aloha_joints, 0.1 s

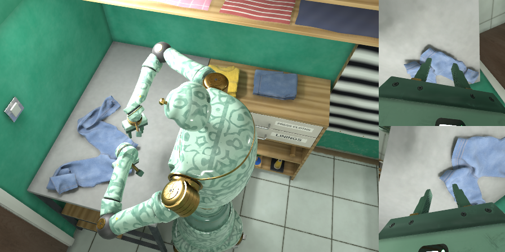R joints 95 32 -115 115 -130 78 -72, 403 -123 184, 13 2 -99, 67 73 10, 51. L joints 59 28 -80 119 85 -117 87, 382 74 176, 26 -2 -97, 58 81 14, 50. Torso joints 430. Base. Camera -107 565 1501, 17 -51 -84, -96 -28 -2
[1.031, 0.490, -1.397, 2.075, 1.475, -2.048, 1.523, 0.46, 1.655, 0.566, -2.006, 2.005, -2.264, 1.364, -1.259, 0.47, 0.430, 0.000, 0.000, 0.000]

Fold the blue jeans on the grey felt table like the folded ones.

[0.979, 0.487, -1.429, 2.101, 1.313, -2.004, 1.422, 0.46, 1.616, 0.567, -2.007, 2.013, -2.349, 1.371, -1.110, 0.47, 0.430, 0.000, 0.000, 0.000]
